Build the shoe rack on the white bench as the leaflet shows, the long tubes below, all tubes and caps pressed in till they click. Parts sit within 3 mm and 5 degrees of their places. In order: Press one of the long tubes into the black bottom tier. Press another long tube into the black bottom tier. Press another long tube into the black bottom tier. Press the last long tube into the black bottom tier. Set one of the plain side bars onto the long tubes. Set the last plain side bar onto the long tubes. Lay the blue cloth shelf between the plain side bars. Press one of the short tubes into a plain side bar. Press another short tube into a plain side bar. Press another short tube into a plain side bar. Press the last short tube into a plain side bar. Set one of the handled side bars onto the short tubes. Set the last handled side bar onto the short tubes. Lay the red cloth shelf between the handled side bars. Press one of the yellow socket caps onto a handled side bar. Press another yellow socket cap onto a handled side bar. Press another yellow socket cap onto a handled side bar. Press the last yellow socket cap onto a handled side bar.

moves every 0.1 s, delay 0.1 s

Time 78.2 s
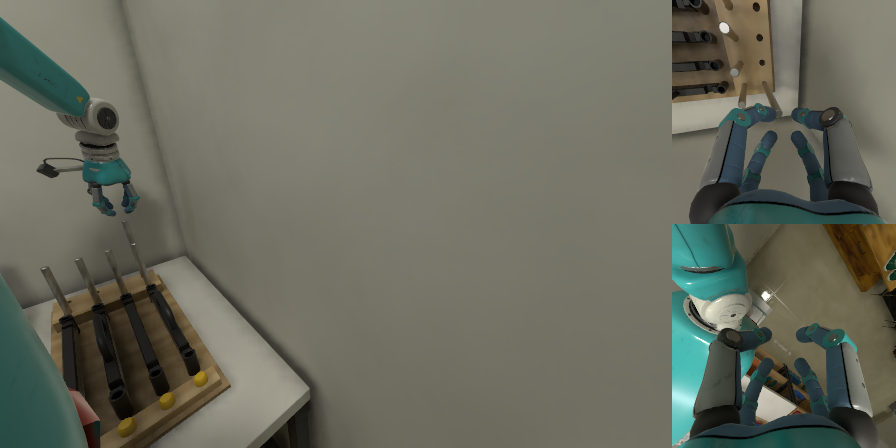C523 R532435148514598487432500427040t500473623i527500623m500527623r473500623e590409167 L370554398480596519402481497027t500520623i521500623m500480623r479500623e392465327 E543523

L500503500
hold
hold
hold
L501504501
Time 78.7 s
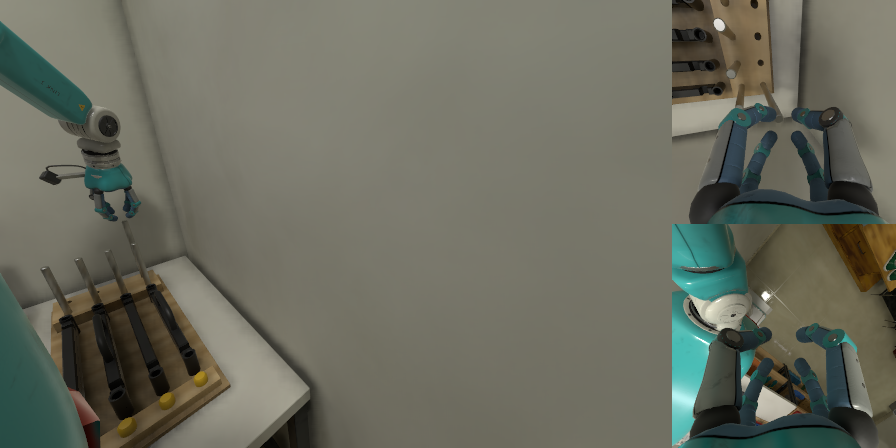C523 R532435148514598487432500427040t500473623i527500623m500527623r473500623e590409167 L370556398480596519402480497027t500520623i521500623m500480623r479500623e392466327 E543523

L502511502
L501523502
L501532501
L500537500
L500537499
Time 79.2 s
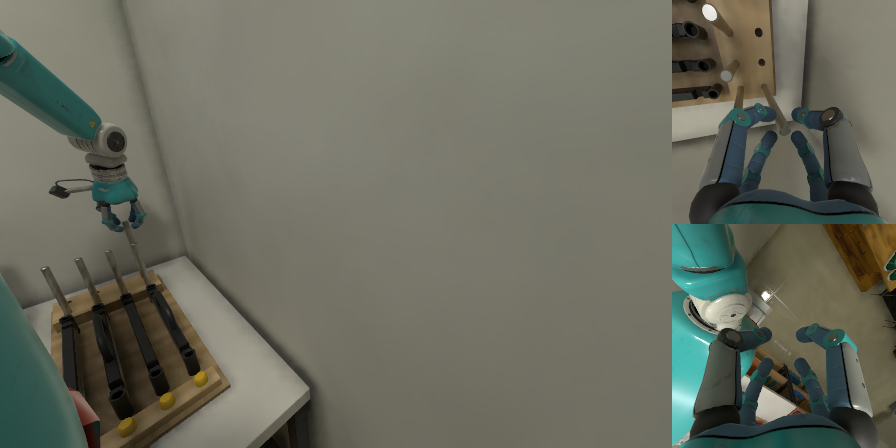C523 R532435148514598487432500427040t500473623i527500623m500527623r473500623e590409167 L370565399480596519402480497027t500520623i521500623m500480623r479500623e394473330 E543523

L500531499
L500524500501499499500
L500515500
L500509500500500500500
L500503500
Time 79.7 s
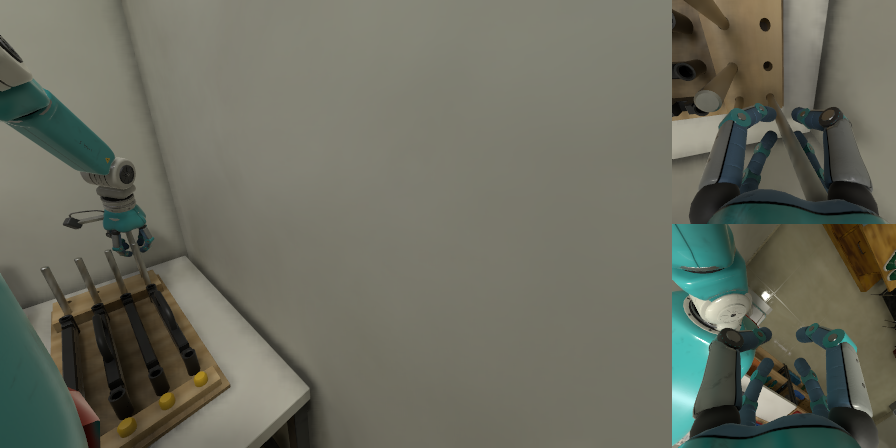C523 R532435148514598487432500427040t500473623i527500623m500527623r473500623e590409167 L370581399481596519402481496027t500520623i521500623m500480623r479500623e397486333 E543523

hold
hold
hold
Lt500496500i496500500m500504500r504500500
Lt500495500i495500500r505500500
